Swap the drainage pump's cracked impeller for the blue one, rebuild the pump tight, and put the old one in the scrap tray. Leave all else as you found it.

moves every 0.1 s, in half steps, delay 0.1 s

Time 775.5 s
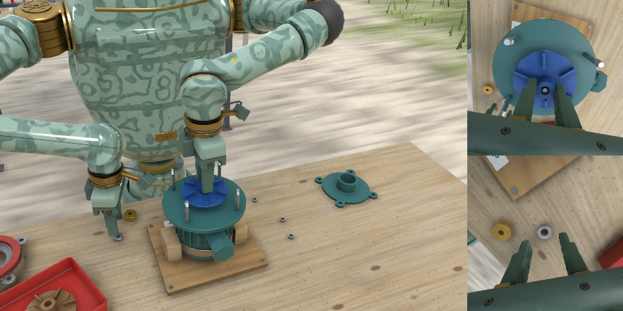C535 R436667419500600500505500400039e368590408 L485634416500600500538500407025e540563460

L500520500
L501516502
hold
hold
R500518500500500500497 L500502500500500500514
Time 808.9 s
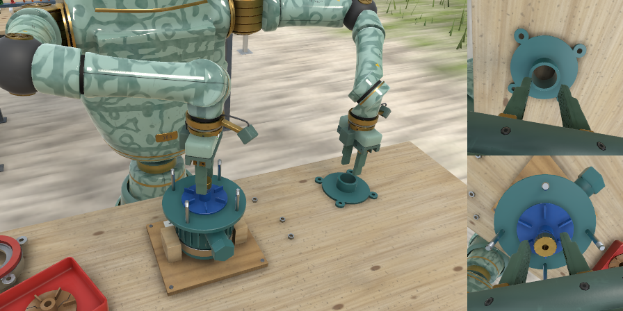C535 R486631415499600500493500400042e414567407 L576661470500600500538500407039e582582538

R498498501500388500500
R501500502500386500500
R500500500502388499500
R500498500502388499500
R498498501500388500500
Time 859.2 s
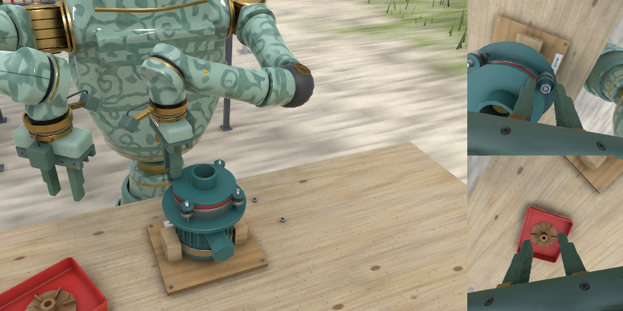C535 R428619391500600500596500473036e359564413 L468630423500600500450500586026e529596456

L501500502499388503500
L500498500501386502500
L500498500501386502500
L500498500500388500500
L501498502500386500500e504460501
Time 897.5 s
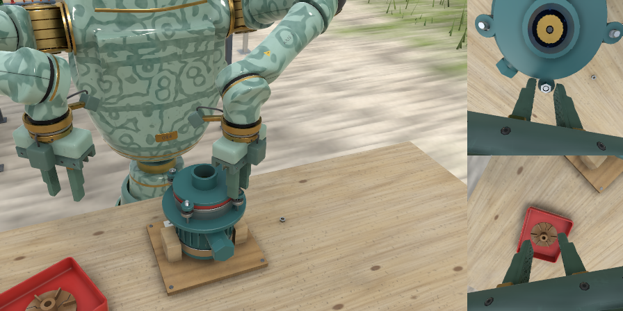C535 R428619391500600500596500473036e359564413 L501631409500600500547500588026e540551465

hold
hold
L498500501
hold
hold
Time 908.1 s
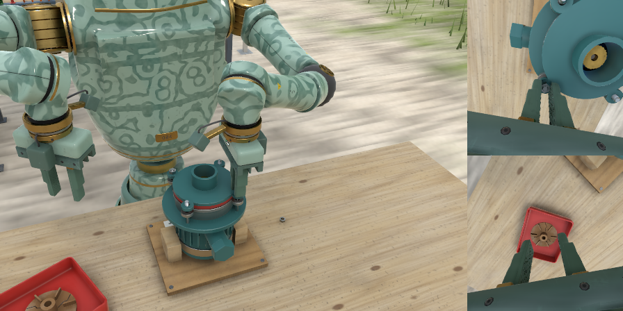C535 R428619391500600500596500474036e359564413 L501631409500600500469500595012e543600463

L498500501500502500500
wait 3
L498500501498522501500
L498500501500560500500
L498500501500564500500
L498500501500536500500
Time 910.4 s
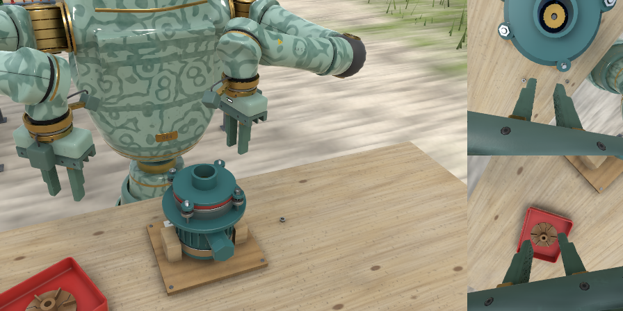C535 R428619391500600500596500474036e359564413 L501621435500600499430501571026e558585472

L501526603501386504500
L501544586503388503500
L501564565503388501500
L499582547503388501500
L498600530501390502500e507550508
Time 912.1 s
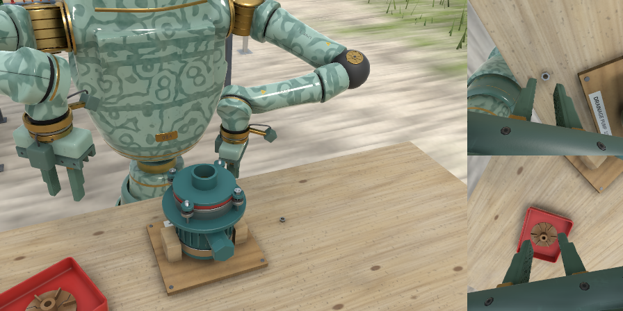C535 R428619391500600500596500473036e359564413 L500668463500600500474500403026e568599486

L502536499
L502538499
L500532500
L499524503
L501516502
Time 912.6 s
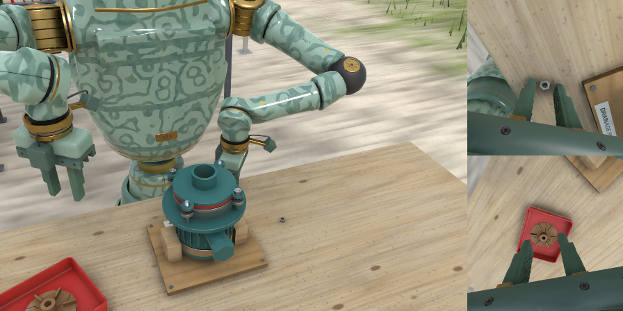C535 R428619391500600500596500473036e359564413 L501676463500600500474500403026e567605488

L500508500
L500502500
hold
hold
L500502500498500501474
hold
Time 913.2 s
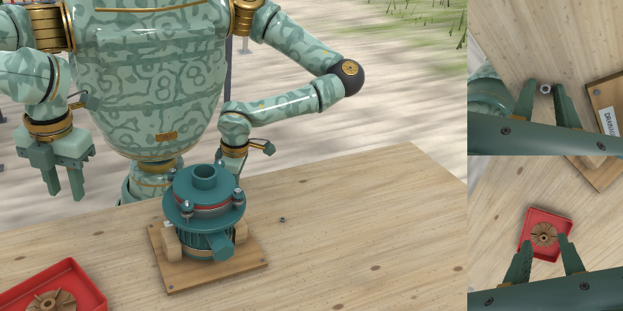C535 R428619391500600500596500473036e359564413 L501678463500600501474501403024e566606488

hold
hold
L500488500
L500460500500498500500
L499428498500488500500
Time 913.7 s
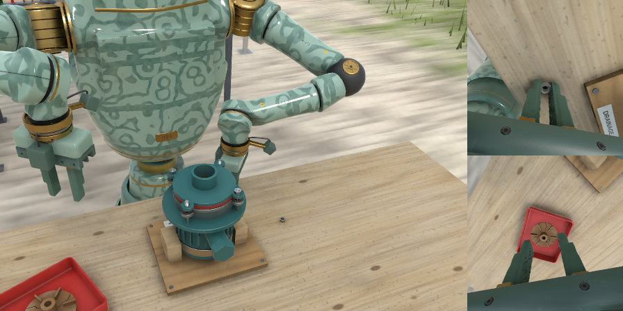C535 R428619391500600500596500473036e359564413 L501675463500600500474500403012e567605488

L497404499500472500500
L497388497500448500500
L496380495503424501500
L495380491503410501500
L493380485503400501500
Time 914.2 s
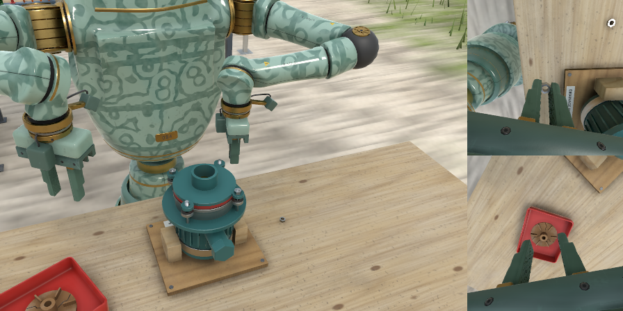C535 R428619391500600500596500473036e359564413 L500647461500600499520500402012e569585484

L487388473501392502500
L480408452501390502500
L472432429501390502500
L465456408501390502500
L461478395498394501500
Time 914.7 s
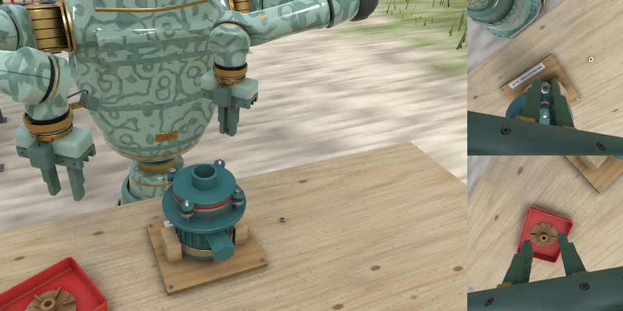C535 R428619391500600500596500473036e359564413 L496624451500600500590500457012e561556480

L458490388498398501500
L456498386498400501500
L457500386496402501500
L459500389496408501500
L461500397496412501500
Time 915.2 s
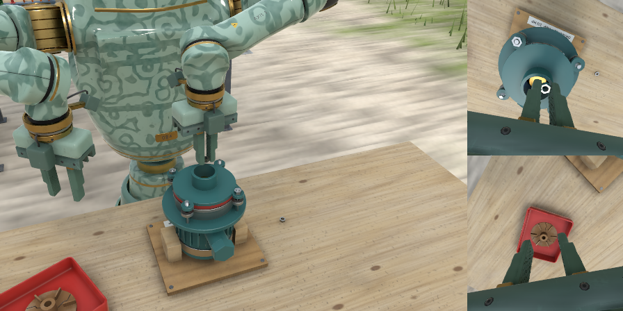C535 R428619391500600500596500473036e359564413 L484621417500600501581499558012e538547465

L468504416496426501500e427522465
L478510440498448501500e450536470
L488512464498470501500e475532481
L496508487498488501500
hold
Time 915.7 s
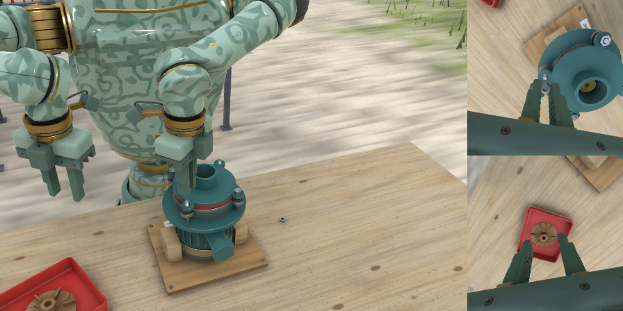C535 R428619391500600500596500474036e359565413 L478623399500600500542500591012e521553456

hold
hold
L500500500
L500502500
L501518502
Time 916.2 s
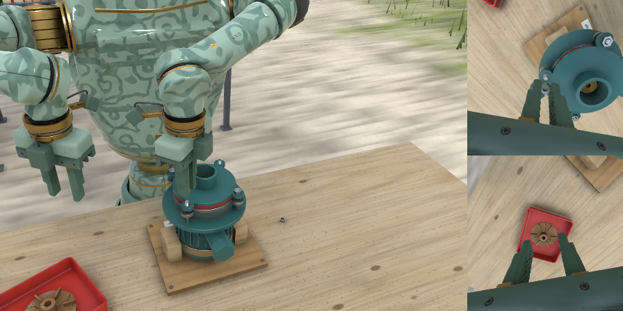C535 R428619391500600500596500473036e359564413 L478623399500600500542500591012e521554456

L501532502
L500528500
L498520501
L498514501
L501510502500508500500
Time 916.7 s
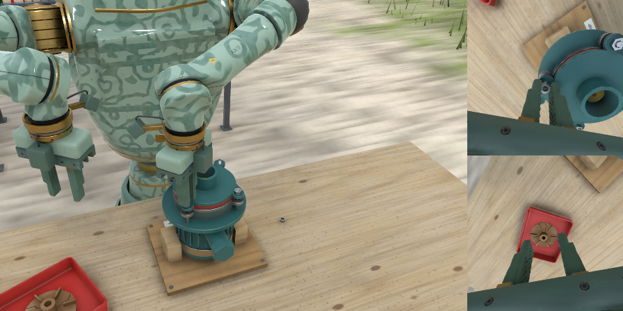C535 R428619391500600500596500473036e359564413 L478630399500600500542500591012e521557455

L501508502499548498500
L500504500499590498500
L500504500502612499500
L500504500502616499500
L500504500499614498500
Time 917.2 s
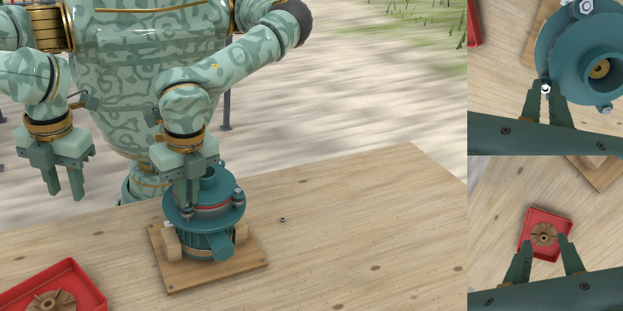C535 R428619391500600500596500473036e359564413 L478630399500600500590500544012e524563454

L500504500499614498500
L500504500501616497500
L500504500501616497500
L500504500501616497500
L500504500499616498500
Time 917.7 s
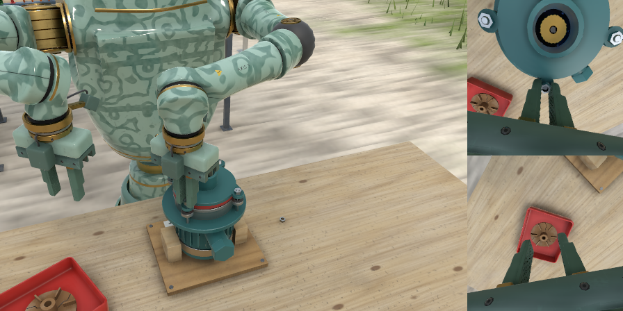C535 R428619391500600500596500473036e359564413 L478630399500600500581500442012e526572453

L500504500499616498500
L500504500501616497500
L500504500501616497500
L500504500500616500500
L500504500500616500500
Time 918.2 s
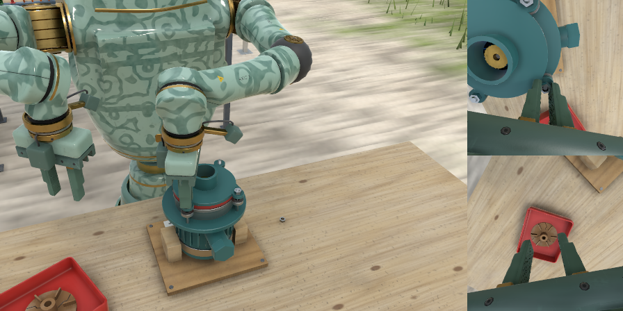C535 R428619391500600500596500473036e359564413 L477630399500600500485500401012e526581453

L500504500499616498500
L500504500499616498500
L500504500499616498500
L500504500502614499500
L500504500502616499500
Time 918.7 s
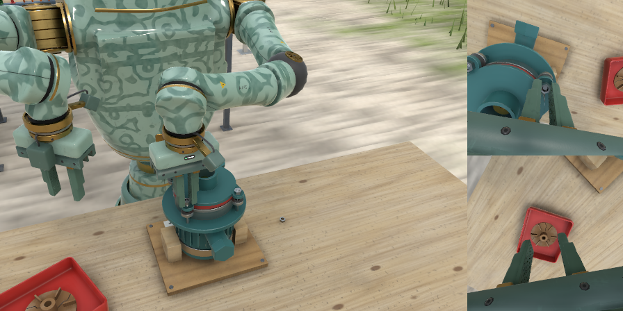C535 R428619391500600500596500474036e359564413 L478630400500600500405500468012e524589453

L500504500499616498500
L500504500499616498500
L500504500500616500500
L500504500500606500500e492516501
L500504500500566500500
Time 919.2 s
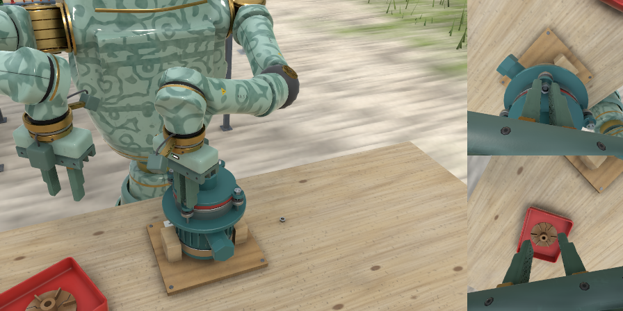C535 R428619391500600500596500473036e359564413 L478630400500600500421500561012e521596453

L500504500500526500500
hold
hold
L500504500500500500514
hold
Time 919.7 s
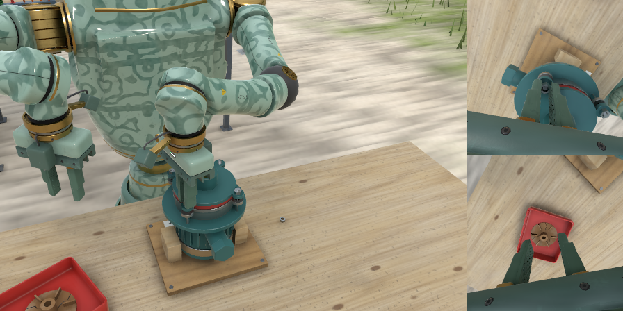C535 R428619391500600500596500473036e359564413 L478630399500600500442500581013e521597453

hold
hold
L499496503500492500500
L498494501500452500500
L500494500500408500500
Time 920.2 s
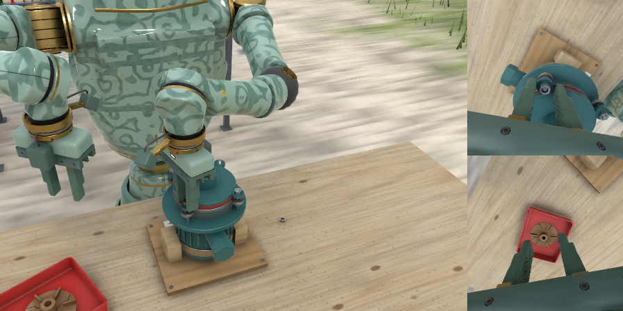C535 R428619391500600500596500473036e359564413 L478631399500600500436500577026e521597453

L502494499500388500500
L503496501498386501500
L501498502499386503500
L498500501499386503500
L500498500501384502500
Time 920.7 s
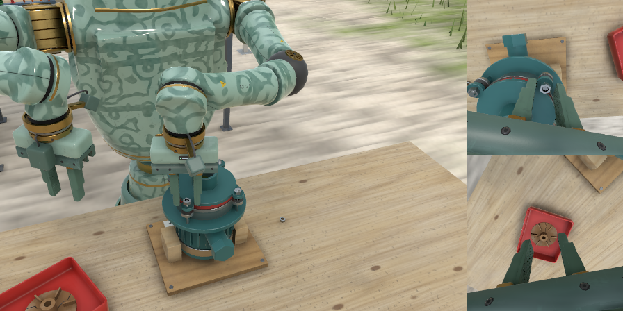C535 R428619391500600500596500473036e359564413 L478630399500600500402500483026e525588453

L501498502501386502500
L501498502500386500500
L498498501500386500500
L500498500498388501500
L501498502499386503500
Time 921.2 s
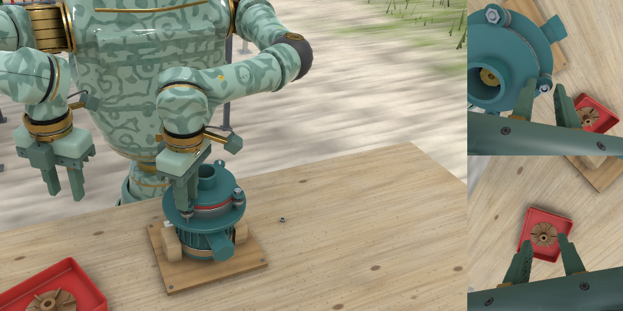C535 R428619391500600500596500473036e359564413 L478630399500600500470500405026e526579453

L501498502499386503500
L500498500501386502500
L498498501501384502500
L499500503500386500500
L501500502500388500500
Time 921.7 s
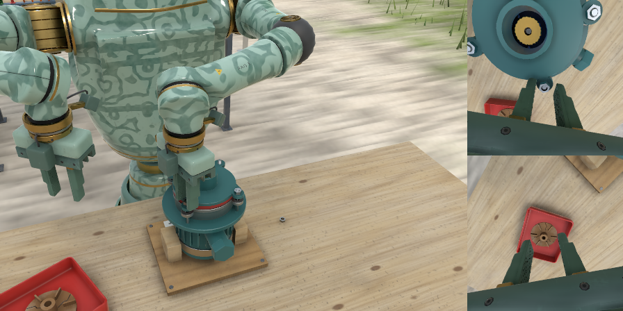C535 R428619391500600500596500473036e359564413 L478630399500600500571500430026e526571453

L500498500499388503500
L500498500499386503500
L501498502501386502500
L501498502501386502500
L499498503498386501500
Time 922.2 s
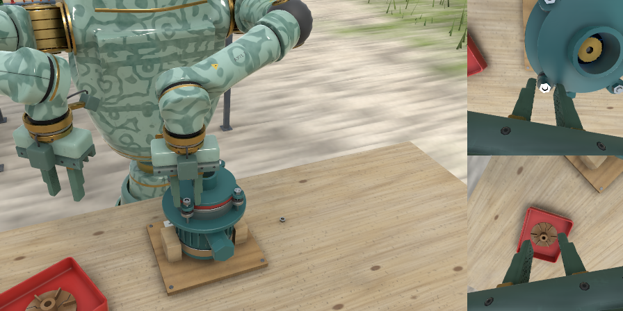C535 R428619391500600500596500473036e359564413 L478630399500600500595500530026e523563454

L499498503498386501500
L500498500501394502500e489482504
L500498500501436502500
L500500500500476500500
hold
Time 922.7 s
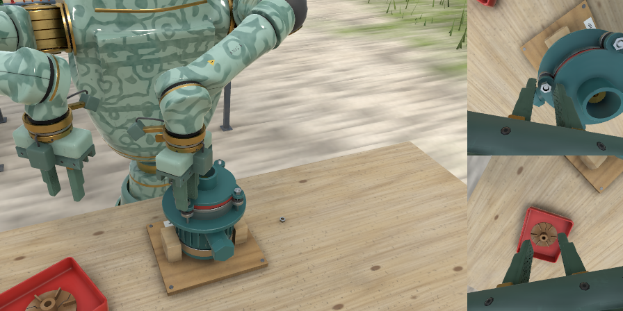C535 R428619391500600500596500474036e359564413 L478630399500600500541500591026e520557455

hold
L501498502500502500474
L501500502500510500500
L499500503500550500500
L498500501500592500500
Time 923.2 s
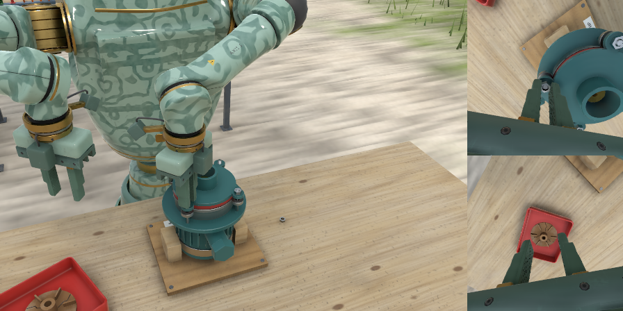C535 R428619391500600500596500474036e359564413 L478630399500600500548500588012e520557455

L498500501500612500500
L499500503499616498500
L499500503499616498500
L499500503502614499500
L501500502502614499500
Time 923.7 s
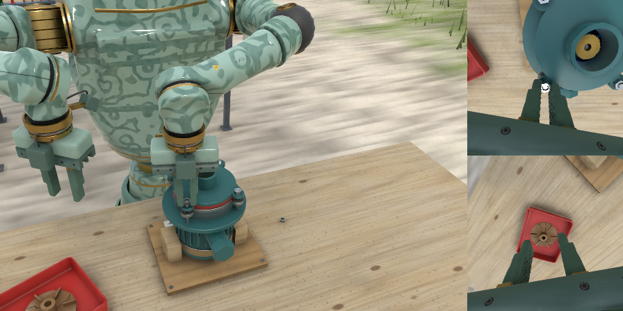C535 R428619391500600500596500473036e359564413 L478630399500600499600500502012e525565454

L501500502501614497500
L501500502499614498500
L501500502499614498500
L501500502499616498500
L501500502499614498500
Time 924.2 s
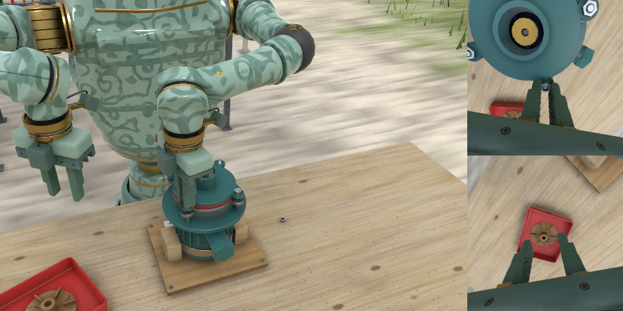C535 R428619391500600500596500473036e359564413 L477630399500600500548500412012e526575453

L503500501501614497500
L503500501501614497500
L503500501499614498500
L502500499499614498500
L502500499499614498500
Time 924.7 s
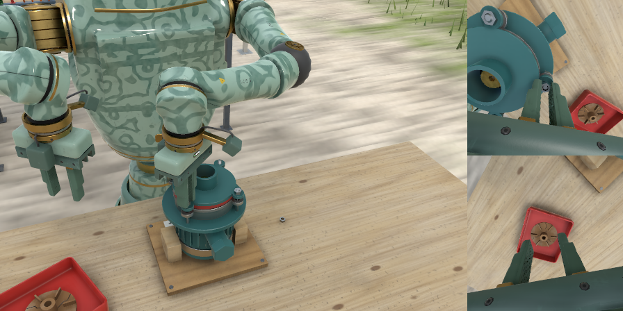C535 R428619391500600500596500473036e359564413 L477630400500600500444500417012e526584453

L502500499499614498500
L502500499499614498500
L502500499500616500500
L502500499500614500500
L500500500499614498500
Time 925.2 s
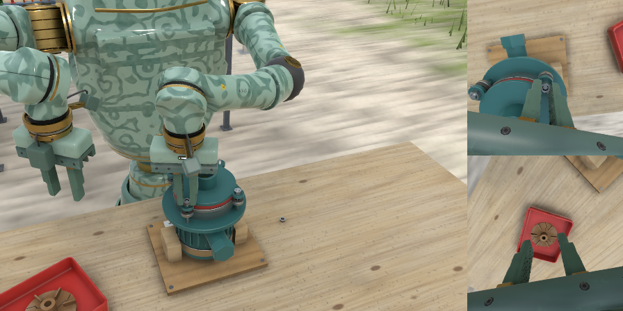C535 R428619391500600500596500474036e359564413 L478630400500600501401500511012e523592453

L500500500499614498500e490520501
L499500498500606500500
L500500500500566500500
hold
L498500501500504500500
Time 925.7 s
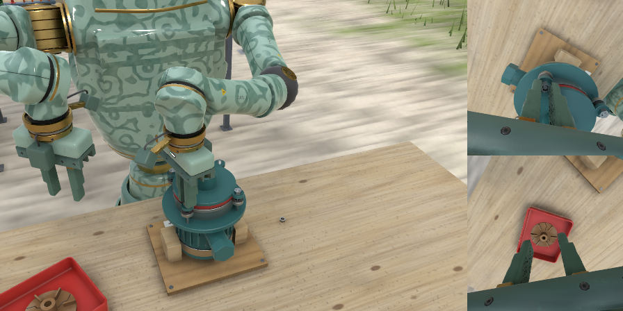C535 R428619391500600500596500474036e359565413 L478630400500600500442500581012e521597453

hold
hold
L498500501500500500514
hold
hold
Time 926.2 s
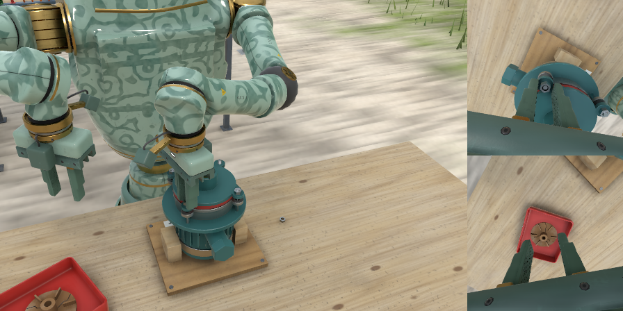C535 R428619391500600500596500473036e359565413 L478630399500600500442500582026e521597453

hold
L500498500498492501500
L500498500498450501500
L501500502500408500500
L501500502500390500500
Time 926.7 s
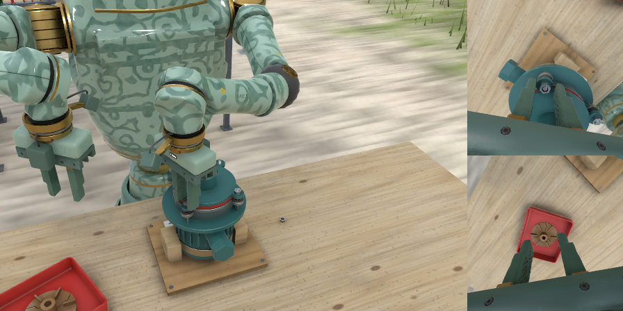C535 R428619391500600500596500473036e359565413 L478630399500600500423500564026e521596453

L500498500499386503500
L500498500499384503500
L501498502501386502500
L501498502500386500500
L500498500498384501500
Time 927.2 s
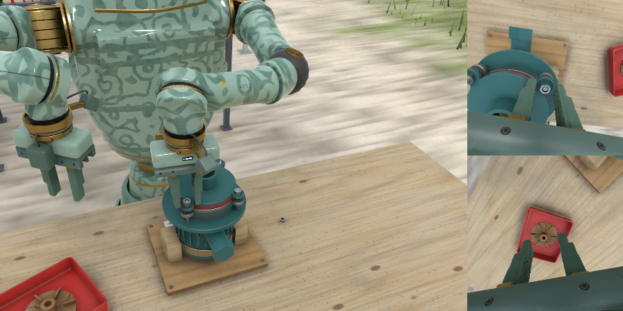C535 R428619391500600500596500473036e359565413 L478630399500600500407500462026e525587453

L500498500499386503500
L501498502501386502500
L501498502501386502500
L500498500498386501500
L498498501500386500500
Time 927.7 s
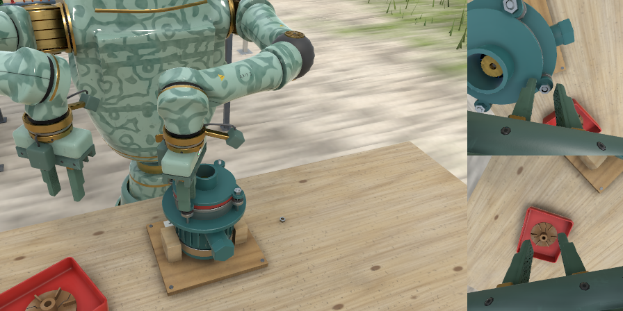C535 R428619391500600500596500473036e359565413 L478630399500600500491500400026e526579453

L499498503501386502500
L501498502499386503500
L501498502499386503500
L500498500501386502500
L498498501501386502500
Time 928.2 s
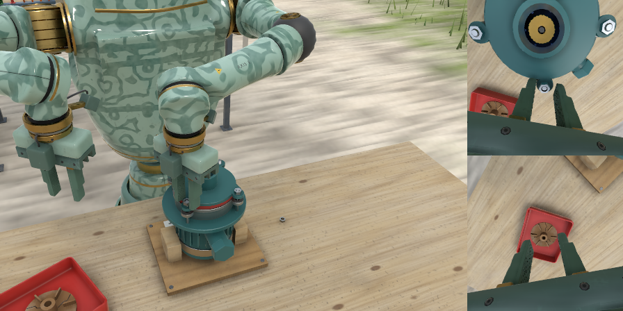C535 R428619391500600500596500473036e359565413 L478630399500600500578500437026e526570454

L498498501500386500500
L501498502500386500500
L501498502499386503500e490462508
L501500502499386503500
L501500502498386501500
